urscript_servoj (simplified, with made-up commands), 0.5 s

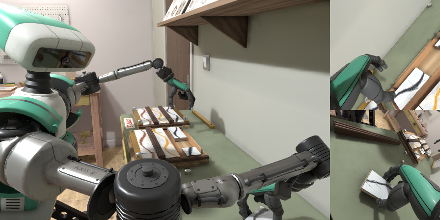R joints 92 44 -78 58 118 -97 -106, 570 -264 54, 9 5 -99, -50 87 0, 50, tips 15 15 125, 24 80 125, 6 80 125, -10 40 63, -21 40 57. L joints 108 76 -84 91 94 -68 -4, 565 399 171, -1 1 -100, -95 32 1, 64, tips 15 -8 124, 24 -87 125, 6 -87 125, -10 -40 66, -21 -39 60. Torso joints 204. Base. Camera 245 -740 463, 20 95 -25, 98 -21 -2
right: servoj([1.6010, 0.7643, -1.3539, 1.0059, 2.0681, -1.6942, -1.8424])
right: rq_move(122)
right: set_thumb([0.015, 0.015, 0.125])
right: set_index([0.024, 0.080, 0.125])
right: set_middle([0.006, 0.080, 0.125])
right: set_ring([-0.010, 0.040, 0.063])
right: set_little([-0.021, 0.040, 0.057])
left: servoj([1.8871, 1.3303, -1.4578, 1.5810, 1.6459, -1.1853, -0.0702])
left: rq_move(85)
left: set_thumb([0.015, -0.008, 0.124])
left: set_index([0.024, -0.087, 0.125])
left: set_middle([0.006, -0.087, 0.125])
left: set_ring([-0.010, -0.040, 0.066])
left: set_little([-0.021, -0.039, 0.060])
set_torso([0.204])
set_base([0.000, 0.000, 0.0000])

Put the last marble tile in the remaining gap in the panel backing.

right: servoj([1.6476, 0.9675, -1.4000, 1.5029, 2.0047, -1.2158, -1.0919])
right: rq_move(161)
right: set_thumb([0.016, 0.023, 0.123])
right: set_index([0.024, 0.074, 0.124])
right: set_middle([0.006, 0.076, 0.124])
right: set_ring([-0.010, 0.041, 0.057])
right: set_little([-0.021, 0.041, 0.053])
left: servoj([1.8872, 1.3306, -1.4577, 1.5803, 1.6465, -1.1852, -0.0711])
left: rq_move(84)
left: set_index([0.024, -0.086, 0.125])
set_base([0.000, 0.000, -0.0003])
